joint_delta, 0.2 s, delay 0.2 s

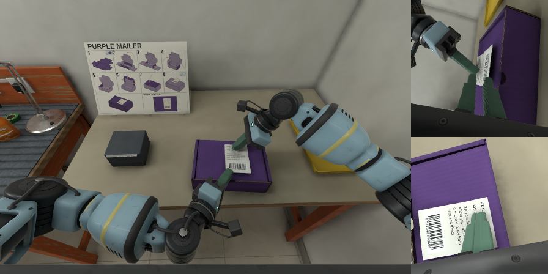R joints 77 32 -56 89 80 -79 -42, 538 -103 89, 2 51 -86, 100 -4 0, 0. L joints 77 21 -105 120 -33 -72 3, 423 -64 102, 83 -53 -18, -16 9 -98, 12. Torso joints 443. Base. Head 0 49. Camera 170 0 554, 66 0 -75, 0 -100 0

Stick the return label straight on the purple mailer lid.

R508512483561478467565500 L556621577647729424487527 B500500500
